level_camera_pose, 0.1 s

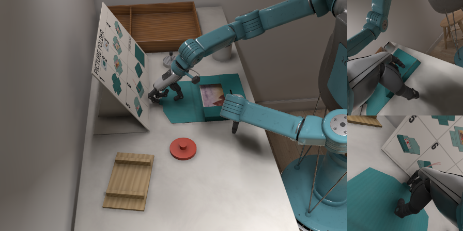R -40 927 996, 8 100 1, -99 8 -9, 32, tips 16 15 107, 16 81 108, 6 44 74. L 192 903 883, 2 99 16, -15 16 -98, 55, tips 15 0 125, 16 -95 125, 6 -44 74. Base. Camera 931, -1 71 71, 100 2 0
R490732499508600501401508491032t500500500i500500500m500500500 L548726471502599516485516402055t500500500i500500500m500500500 B500500500

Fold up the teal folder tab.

R490730499508600501401508491028i501493499m500500501 L548727471502599514485514402054t500501499i500502500
